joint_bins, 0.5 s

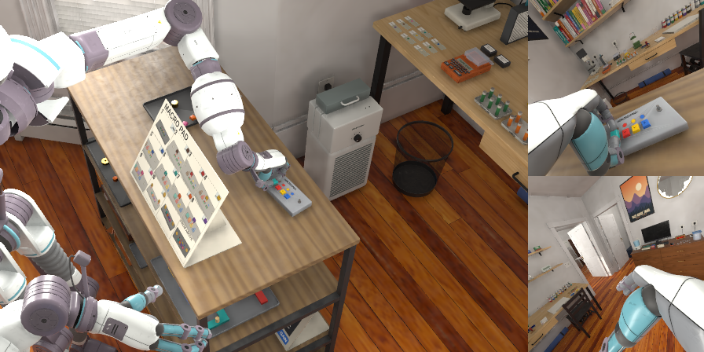R joints 49 71 -13 123 -114 61 -91, 653 -322 512, 41 70 -58, 88 -48 4, 119, tips 21 -14 152, 30 130 154, 6 130 155. L joints 92 62 -114 108 33 -84 125, 626 463 30, 7 12 -99, -47 -87 -14, 3, tips 23 -41 133, 27 -72 136, 9 -55 79. Torso joints 553. Base. Camera 990 -926 1702, -18 63 -75, 95 30 2

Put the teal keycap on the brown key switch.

129 128 128 128 128 128 128 255 128 128 128 128 128 128 128 128 128 128 128 128 128 128 128 128 12 126 138 132 126 118 133 128 128 128 128 128 128 128
